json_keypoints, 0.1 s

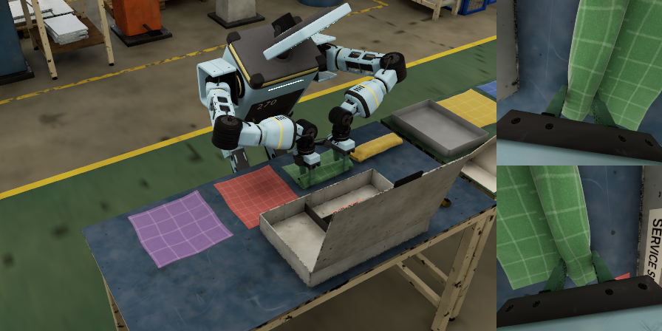R 462 -87 20, 16 1 -99, 99 0 16, 44. L 461 79 20, 17 1 -99, -99 1 -17, 44. Base. Camera 1682 -1077 1272, -68 41 -61, 52 86 -1
{"right": {"points": [441.9, -87.4, 137.9, 430.2, -86.7, 14.3, 493.0, -86.5, 24.8]}, "left": {"points": [441.6, 78.7, 138.0, 429.9, 79.6, 14.4, 493.0, 79.0, 25.0]}, "base": [0.0, 0.0, 0.000]}

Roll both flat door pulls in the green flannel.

{"right": {"points": [423.4, -88.1, 137.2, 429.8, -87.3, 13.8, 486.0, -87.2, 30.7]}, "left": {"points": [422.2, 79.3, 135.7, 429.7, 80.4, 12.4, 486.1, 79.8, 29.9]}, "base": [0.1, -0.1, 0.000]}
